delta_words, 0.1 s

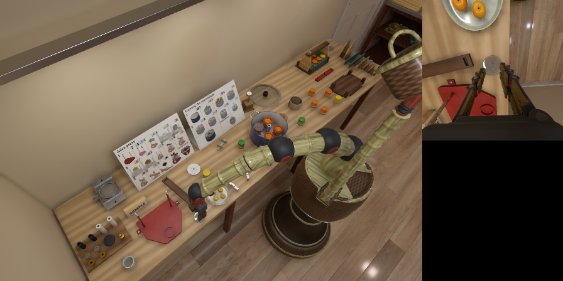R -61 1374 485, 0 100 0, 62 0 -78, 38. Base. Camera 1435, 0 82 57, 100 0 0

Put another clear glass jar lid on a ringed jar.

R down 4 B500500500
